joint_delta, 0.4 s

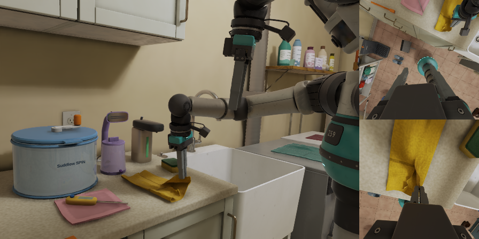R joints 70 44 -71 92 74 -104 75, 427 -219 58, -8 -13 -99, -49 -86 15, 2. L joints 126 30 -90 110 -59 94 -113, 313 35 312, 9 -2 -100, -25 -97 0, 59. Torso joints 296. Camera 402 639 352, 5 -99 -13, -100 -5 4

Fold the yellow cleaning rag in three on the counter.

R499503499508498498504498
